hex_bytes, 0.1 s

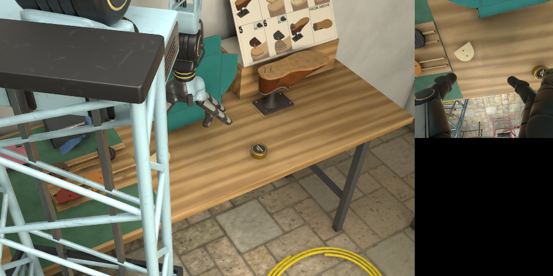R -46 943 1100, 0 100 1, 96 0 28, 113, tips 0 -73 176, 30 124 157, 0 64 178, -30 125 157. Base. Camera 1095, 1 67 74, 100 -2 0

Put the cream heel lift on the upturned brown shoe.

7DD7C08287F47FF6B95C780081B8018008008008007D7800800800800800800800
